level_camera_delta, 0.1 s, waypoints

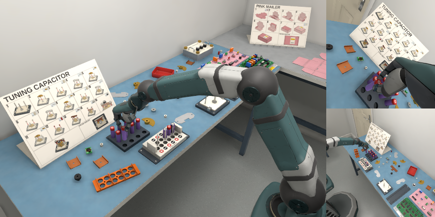R -138 679 767, 0 100 0, -84 0 54, 5, tips 15 33 124, 16 61 126, 7 44 68. Base. Camera 797, 2 60 80, 100 -3 0

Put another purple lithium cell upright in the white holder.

R550460500500500500495t501509497i501491497m500500495
